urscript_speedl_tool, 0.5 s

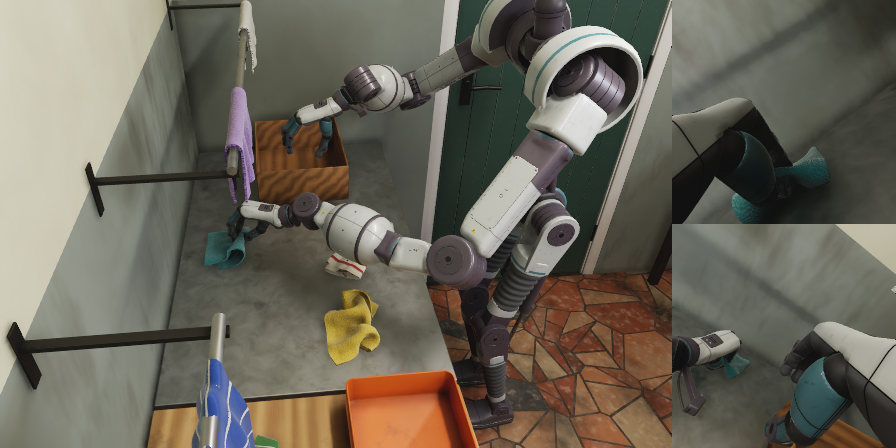R -98 848 1487, -26 97 -3, -96 -26 -9, 64, tips 22 16 153, 30 100 155, 6 100 155. L -290 1048 1342, -56 83 8, 82 56 -12, 5, tips 16 -39 153, 26 -64 155, 6 -65 155. Base. Camera 1913, 0 60 80, 100 1 0

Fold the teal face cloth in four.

speedl(in_tool([0.000, 0.000, 0.000, 0.00, 0.00, 0.00]), a=5) # right
rq_move(118) # right
set_thumb([0.000, 0.000, 0.000]) # right
set_index([0.000, 0.000, 0.000]) # right
set_middle([0.000, 0.000, 0.000]) # right
speedl(in_tool([-0.001, 0.069, 0.004, 0.00, 0.00, 0.00]), a=5) # left
rq_move(255) # left
set_thumb([0.000, 0.000, 0.000]) # left
set_index([0.000, 0.000, 0.000]) # left
set_middle([0.000, 0.000, 0.000]) # left
set_base([0.000, 0.000, 0.000])
